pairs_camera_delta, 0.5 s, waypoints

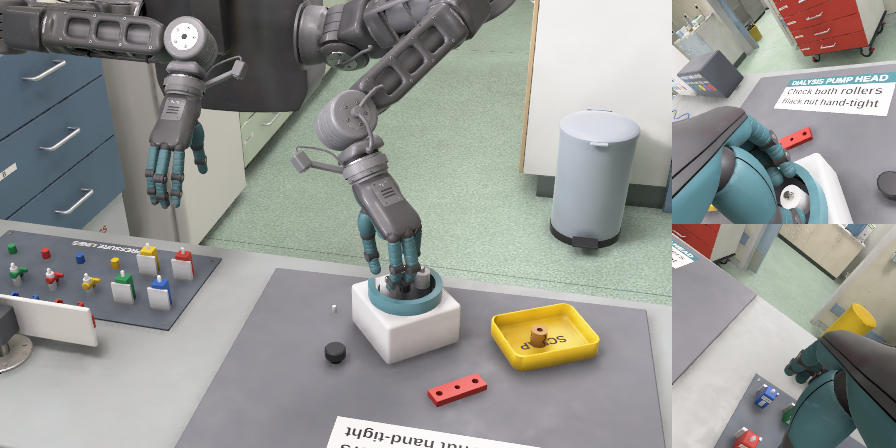R -238 -66 1271, 3 86 50, -27 49 -83, 96, tips 15 -12 123, 21 106 124, 4 106 125, -13 107 122. L 71 70 1120, 3 86 50, -59 -39 70, 30, tips 15 -24 124, 24 -68 125, 7 -69 125, -10 -40 65. Camera 753, -3 -86 -50

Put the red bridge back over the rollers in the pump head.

R: position x=+0 y=+0 z=+0 | L: position x=+31 y=-1 z=-53 rotation rx=+0.0 ry=+3.9 rz=+2.3 grip=+9 thumb thumb_x=+0 thumb_y=+4 thumb_z=+0 index index_x=+0 index_y=-5 index_z=+0 middle middle_x=+0 middle_y=-5 middle_z=+0
